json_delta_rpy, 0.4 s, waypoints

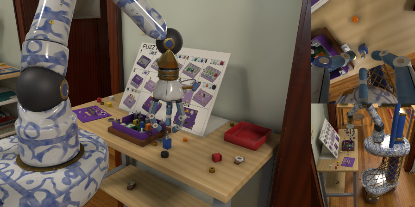R 374 -126 76, 0 1 -100, -87 -49 0, 37, tips 0 -26 147, 23 14 147, -22 13 146. Base. Camera -272 -591 432, 74 58 -34, 62 -78 0

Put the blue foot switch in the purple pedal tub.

{"arm": {"position": {"x": 0.3, "y": -0.4, "z": -0.4}, "rotation": {"roll": -0.3, "pitch": -0.3, "yaw": 0.0}, "grip": 0.20, "thumb": {"thumb_x": 0.0, "thumb_y": 5.0, "thumb_z": 0.0}, "index": {"index_x": -5.0, "index_y": -3.0, "index_z": 0.0}, "middle": {"middle_x": 3.0, "middle_y": -2.0, "middle_z": 1.0}}, "base": {"forward": 0.0, "left": -0.1, "turn_left": 0.0}}
